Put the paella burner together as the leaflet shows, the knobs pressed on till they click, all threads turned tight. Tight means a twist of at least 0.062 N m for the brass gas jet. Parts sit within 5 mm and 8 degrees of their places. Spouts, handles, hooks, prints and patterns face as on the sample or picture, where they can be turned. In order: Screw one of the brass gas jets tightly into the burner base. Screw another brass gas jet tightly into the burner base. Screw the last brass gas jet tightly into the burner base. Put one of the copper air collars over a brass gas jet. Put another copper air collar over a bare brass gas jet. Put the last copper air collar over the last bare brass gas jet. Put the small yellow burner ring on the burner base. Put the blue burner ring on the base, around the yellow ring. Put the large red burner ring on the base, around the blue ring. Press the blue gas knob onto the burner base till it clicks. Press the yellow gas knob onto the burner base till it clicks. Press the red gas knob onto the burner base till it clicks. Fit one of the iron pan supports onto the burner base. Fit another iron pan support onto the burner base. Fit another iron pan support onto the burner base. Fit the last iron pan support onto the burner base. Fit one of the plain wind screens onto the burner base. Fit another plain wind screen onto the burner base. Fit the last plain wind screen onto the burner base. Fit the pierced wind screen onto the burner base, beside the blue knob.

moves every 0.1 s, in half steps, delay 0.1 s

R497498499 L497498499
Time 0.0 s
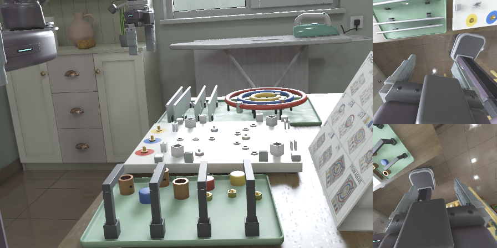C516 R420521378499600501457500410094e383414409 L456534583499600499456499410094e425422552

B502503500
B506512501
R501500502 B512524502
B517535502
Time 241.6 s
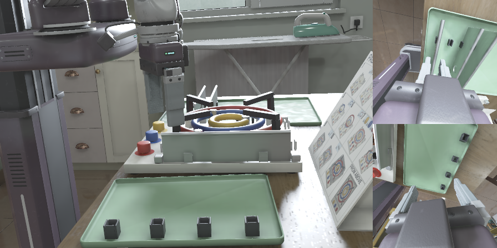C516 R480546425499600500539501408094e466422438 L480569619499600500599500483024e470444607

L500518496
L500528496
L499532498
L499528498
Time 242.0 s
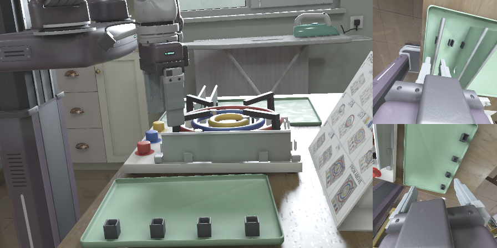C516 R480546425499600500539501408094e466422438 L480574618499600500599501483024e472449609

Re500498500 L500520500e501522502
L497512499e499514498
L497502499e498502501
Le500498500
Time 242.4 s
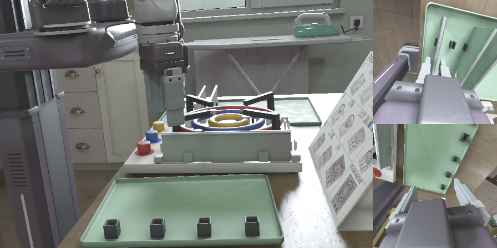C516 R480546425499600500539501408094e466422438 L480578618499600500599501483024e472452609

hold
hold
L498498501500500500476
hold
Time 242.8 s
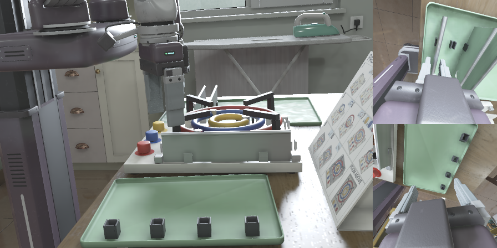C516 R480546425499600500539501408094e466422438 L480578618499600500599501483018e472452609

hold
L499500498
hold
hold
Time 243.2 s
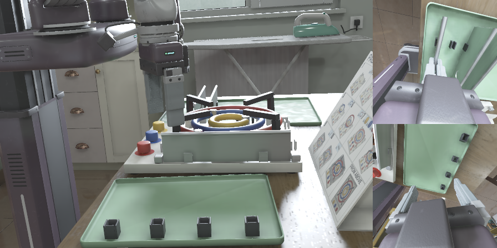C516 R480546425499600500539501408094e466422438 L480578618499600500599501483008e472452609

L500482500
L499460498500502500500
L500432496
L507416487500506500500
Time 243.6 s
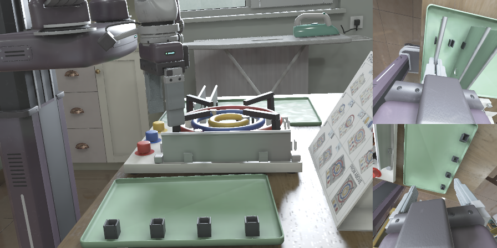C516 R481546426499600500539501408094e466422438 L481570618499600500598501482008e470444606

L524414467500520500500
L539424444500534500500
L550450427499544498500
L559474418497550499500
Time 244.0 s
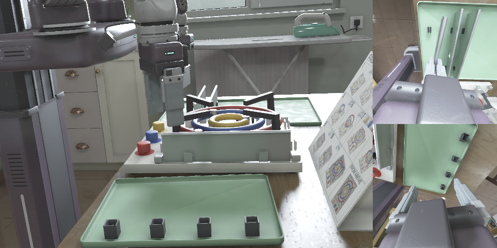C516 R480546425499600500539501408094e466422438 L488555608500600501592501460008e470431593

L563490413497552499500
L562498411497552499500
L561502410497552499500
L563502409497554499500
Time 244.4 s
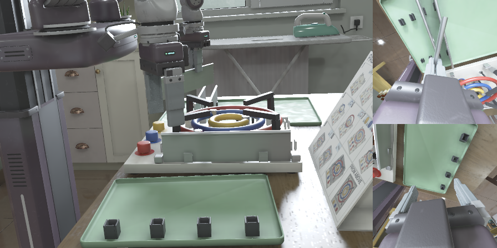C516 R481546425499600500539501408094e466422438 L502554589500600501570501429008e478431580

L561500410497554499500
L560500412497552499500
L561500410497554499500
L561500410497554499500
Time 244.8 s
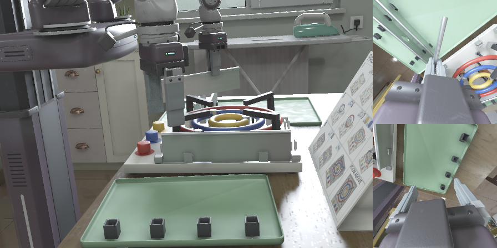C516 R481546425499600500539501408094e466422438 L515554570500600501536501407008e485434569

L560504412498554501500
L561508414497552499500
L557520419497548499500
L547532430498542501500
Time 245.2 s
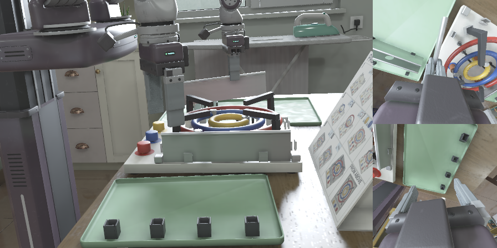C516 R481546425499600500539501408094e466422438 L529557552500600501499501400008e492440558

L530538453500528500500
L513534477499514498500
L503520494
hold
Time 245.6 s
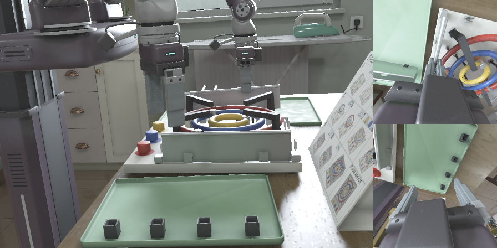C516 R481546425499600500539501408094e466422438 L533564545500600501485501401008e497447554

hold
hold
L498500501498500501500
hold
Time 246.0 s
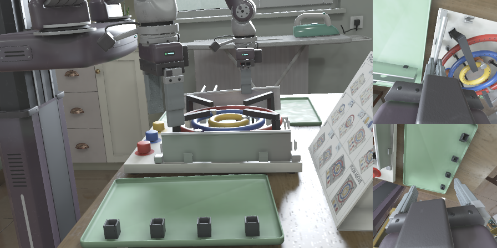C516 R480546425499600500539501408094e466422438 L533564545500600500485500401008e497448554

L498502501498500501500
L498508501498502501500
L499516503
L499520503
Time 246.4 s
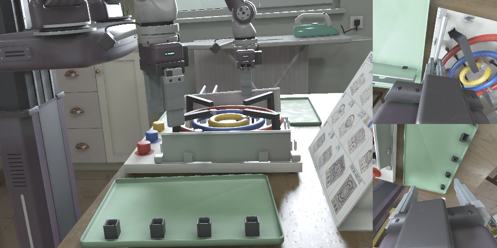C516 R480546425499600500539501408094e466422438 L533567545499600499484499401008e498450554

L498520501
L498520501
L496518502
L496522502
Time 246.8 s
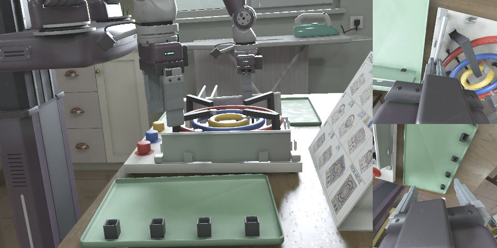C516 R480546425499600500539501408094e466422438 L534569545500600499484499401008e499452554

hold
L496524502499500503500
hold
hold
L496512502
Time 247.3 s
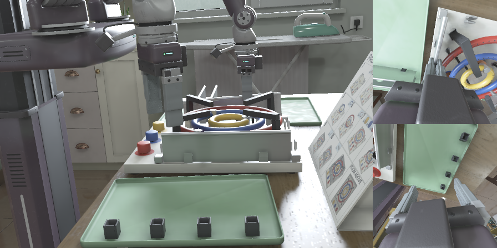C516 R480546425499600500539501408094e466422438 L533569545500600499484499401008e499452554

L495502503
L490500503
L487498505
L488502504
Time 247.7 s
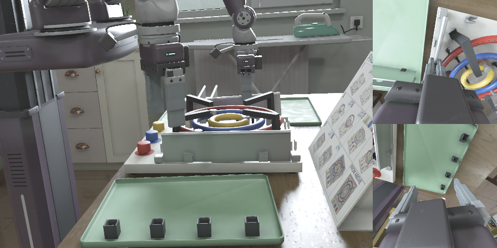C516 R481546425499600500539501408094e466422438 L533569545500600499484499401008e498451554

L495506503
L498508501
L500510500
L501510502
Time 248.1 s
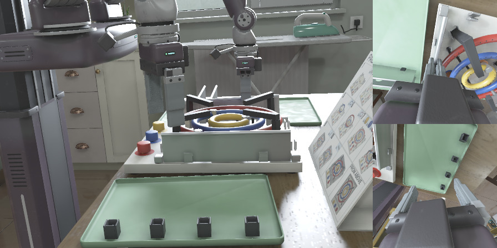C516 R481546425499600500539501408094e466421438 L532571545497600499484499401008e500453554

L501510502
hold
L498506501
hold
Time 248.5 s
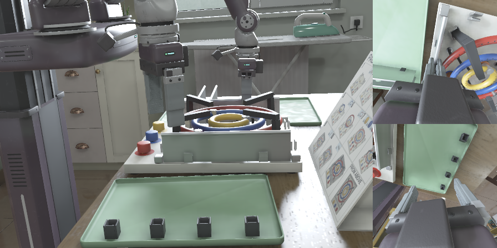C516 R481546425499600500539501408094e466421438 L533572545495600499484499401008e500454554

hold
L499490503
L499474503
L498462501
L498464501
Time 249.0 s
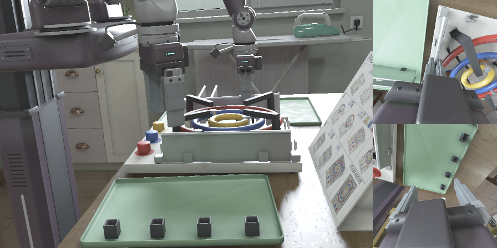C516 R480546425499600500539501408094e466422438 L533567545499600499485499401008e498449554

L498478501
hold
hold
hold
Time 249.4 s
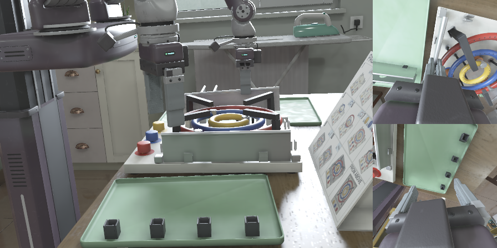C516 R481546425499600500539501408094e466422438 L533565545499600499484499401008e497448554

L499502503
L501508502
L501516502
L501522502499500498500
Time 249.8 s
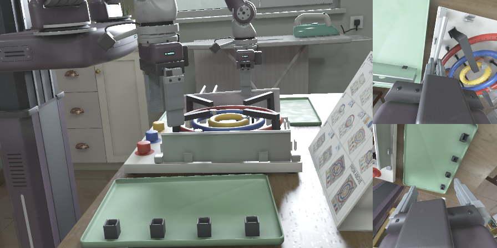C516 R480546425499600500539501408094e466422438 L533567545499600499485499401008e498450554

L498520501
L496518502
L495516503
L495522503
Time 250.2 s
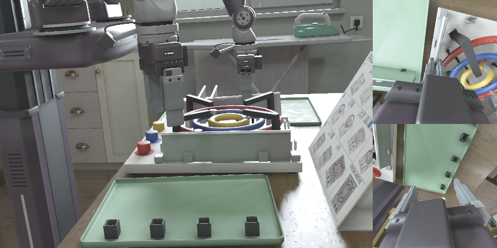C516 R480546425499600500539501408094e466422438 L533569545500600498485498401008e499452554

hold
hold
L495512503
L495502503
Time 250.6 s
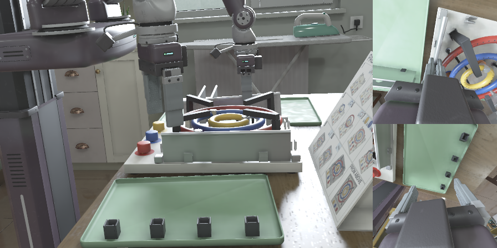C516 R480546425499600501539501408094e466422438 L533569545500600498485498401008e499451554

Re500498500 L490498503e492502502
L486498503
L488502504
L496504502
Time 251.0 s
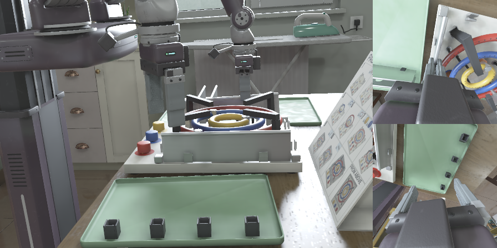C516 R481546425499600500539501408094e466421438 L532569545500600498485498401008e498451554

L496508502
L498510501
L499512503
L499512503
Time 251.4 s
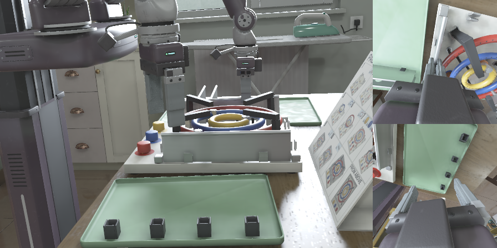C516 R481546425499600500539501408094e466421438 L533571545497600499485498401008e499453554

hold
hold
L496506502
hold
L496506502498500492510
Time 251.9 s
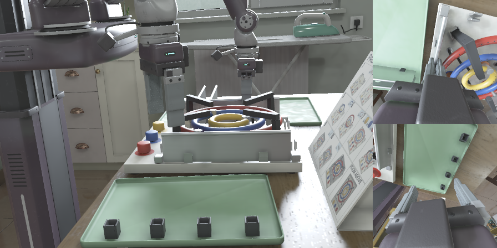C516 R481546425499600500539501408094e466421438 L533572545496600499485498401008e500454554

L496506502499500494509
hold
hold
L501496502
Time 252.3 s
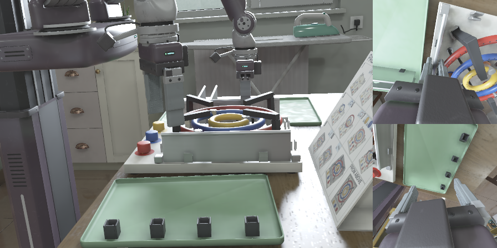C516 R480546425499600500539501408094e466421438 L532572545498600499485498401017e499454554

L501484502
L498468501
L496446502
L495432507499494498500
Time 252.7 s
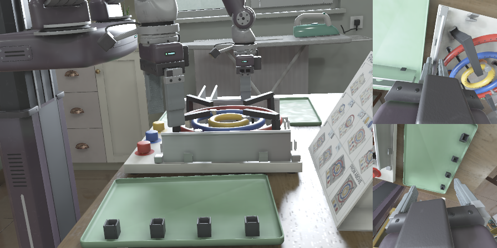C516 R481546425499600500539501408094e466421438 L532566545499600498485498401017e497449555

L483446532502468499500
L470470559503442501506
L460494575503426501500
L456510581501420502500
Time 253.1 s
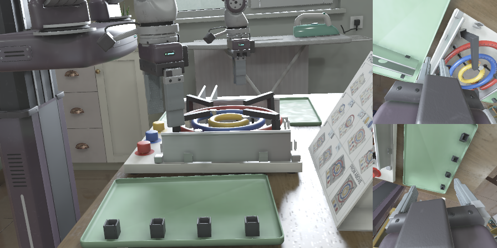C516 R480546425499600501539501408094e466421438 L527558556500600500522500402023e492441561

L455514582500416500500
L455514582500414500500
L455516582501414502500
L455518582501416502500
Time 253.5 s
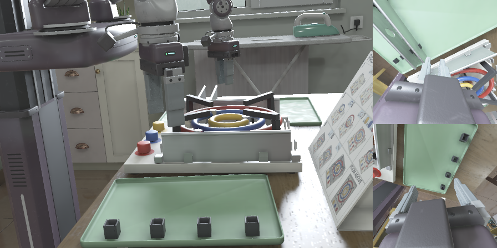C516 R480546425499600501539501408094e466422438 L517562573500600499576500435023e489440572

L458520576501422502500
L463522564501434502500
L473524548501452502500
L483522529503472501500
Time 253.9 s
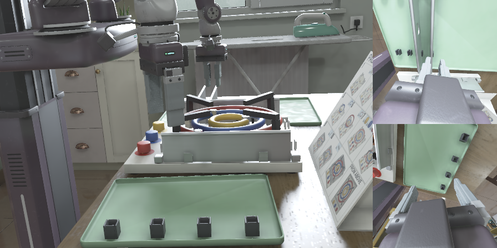C516 R480546425499600500539501408094e466422438 L510566587499600499597501478023e488443581

L491514514
hold
L498500501500500500500
hold
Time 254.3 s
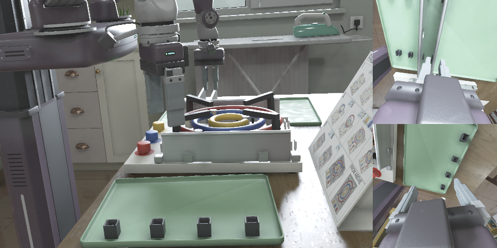C516 R481546425499600500539501408094e466422438 L509568588499600500598501483023e489444582

L498498501
L499498503
L500502513
L502506526
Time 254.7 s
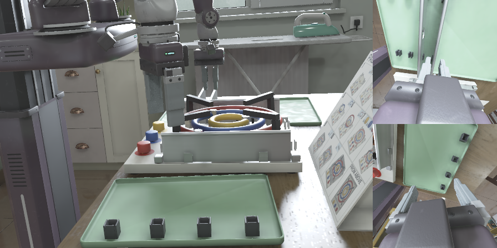C516 R480546425499600500539501408094e466422438 L509569589499600500598501483023e489445583

L506512542
L505518554
L505524549501500497500
L504528534
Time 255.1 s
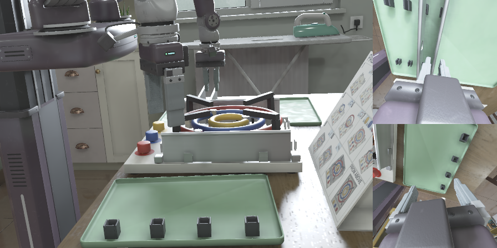C516 R481546425499600500539501408094e466422438 L511573599499600499598501483023e490449590

L502530517
L499526507
L498514501
hold
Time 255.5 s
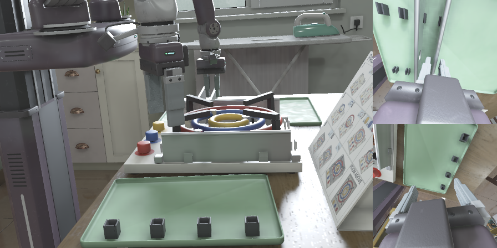C516 R481546425499600500539501408094e466422438 L511578601500600500598500483023e492454593

hold
L498498501
hold
L498498501500500500477
hold
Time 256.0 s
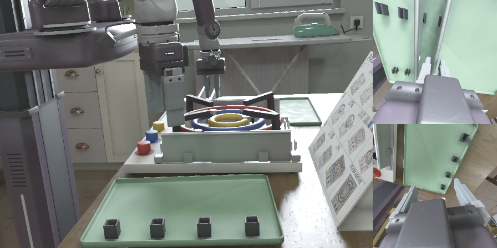C516 R481546425499600500539501408094e466422438 L511578601500600500598500483014e492454592

hold
hold
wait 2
L500482500
L500460500
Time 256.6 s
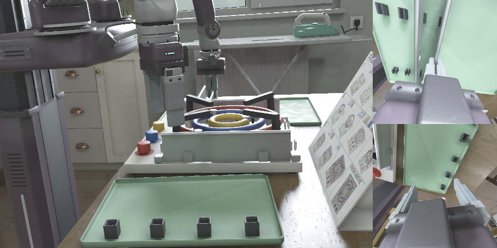C516 R481546425499600500539501408094e466422438 L511577601500600500598500483008e491453592

L497432499
L498410496
L503398485e458426470
L509400470
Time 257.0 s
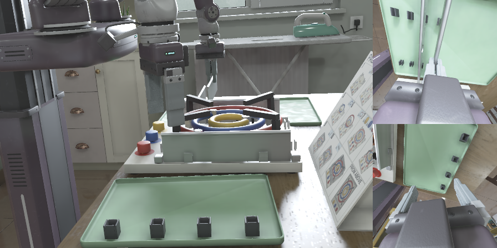C516 R480546425499600500539501408094e466422438 L512559600500600500598500483008e484438588

L522416446
L532438423
L539460406
L542476399497498499500
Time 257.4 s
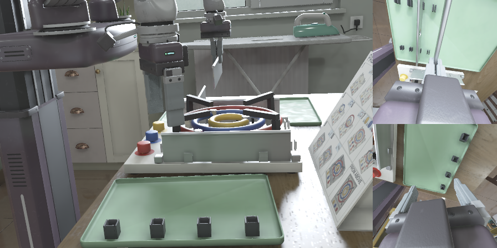C516 R480546425499600500539501408094e466422438 L519545585500600501599501483008e481429576

L541486397
L541490396
L543490396
L541492397
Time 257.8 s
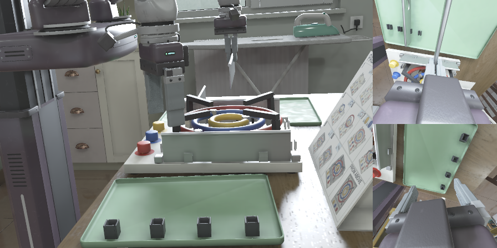C516 R481546425499600500539501408094e466421438 L528543563500600501599500484008e485430565

L542490395
L543490396497500499500
L542490399
L541490397
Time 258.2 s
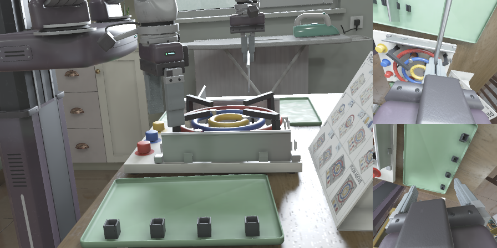C516 R481546425499600500539501408094e466421438 L538541541500600501599500484008e490434553

L541490397
L541492397
L543498396
L541512400497500499500
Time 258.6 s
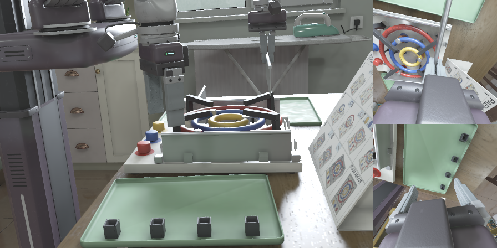C516 R480546425499600500539501408094e466421438 L547540518500600501599500484008e496442542

Re500502500 L536540414e538568447
L529566431e536578452
L516584458499500498500e529582465
L507588483e519572481
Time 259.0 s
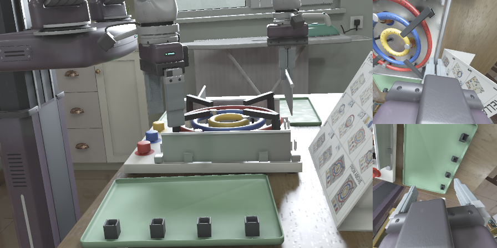C516 R481546425499600500539501408094e466421438 L554553503499600501599501484008e503458532

L501572497
L498550501
L496524502
L498506501500500500500
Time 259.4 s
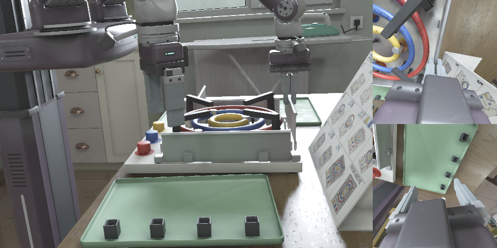C516 R480546425499600500539501408094e466421438 L554564503500600501599500484008e504467531

hold
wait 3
L497498504
L497496504
hold
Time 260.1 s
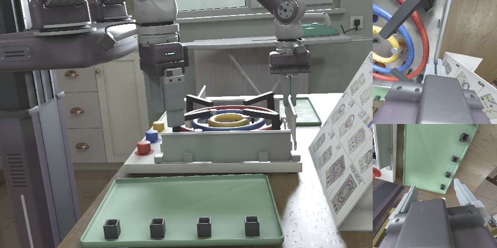C516 R480546425499600500539501408094e466422438 L554565503500600501599501484008e505467531

hold
hold
L499502503500498500500
L499508503
L499516503
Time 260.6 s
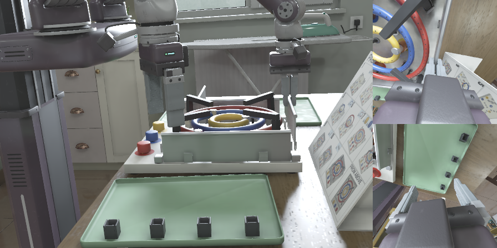C516 R480546425499600500539501408094e466422438 L554565503499600501599501485008e505468531

L498522501
L498522501
L498520501
L499516503
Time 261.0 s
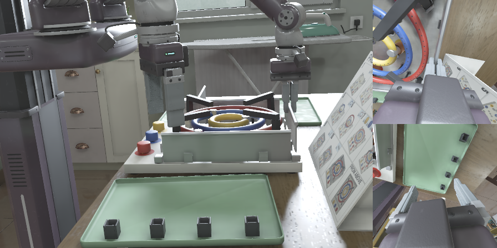C516 R481546425499600500539501408094e466421438 L554570503499600501599501485008e505472530

L497512504
hold
L498500501
hold
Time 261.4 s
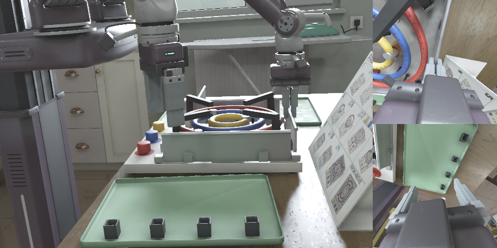C516 R480546425499600500539501408094e466422438 L554572503500600501599501485008e506474530

hold
L498502501500500500510
hold
hold
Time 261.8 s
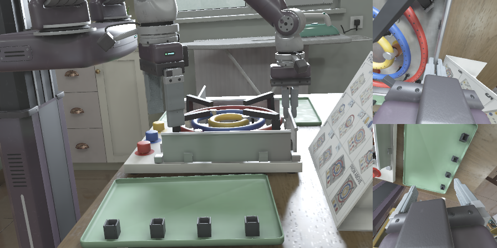C516 R480546425499600500539501408094e466422438 L554573503499600501599501485018e506474530

hold
L497488504
L497474504
L496452505
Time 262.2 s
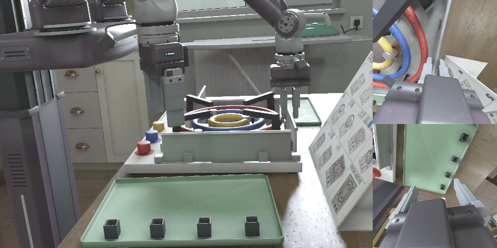C516 R480546425499600500539501408094e466421438 L554571503499600501599501485018e505472530

L492432511
L482430530
L462448558497500499500
L449472580
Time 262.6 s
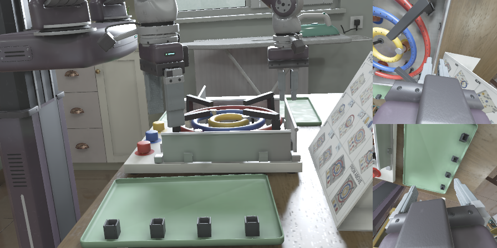C516 R481546425499600501539501408094e466422438 L552558507500600501599500485018e502456535

L442494589
L442506589501500502505
L443508590
L443510590
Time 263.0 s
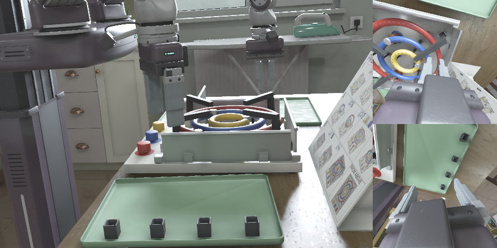C516 R480546425499600501539501408094e466422438 L540557525500600499599499485023e498445544

L443510590
L441510591503502501500
L441510591
L441510591
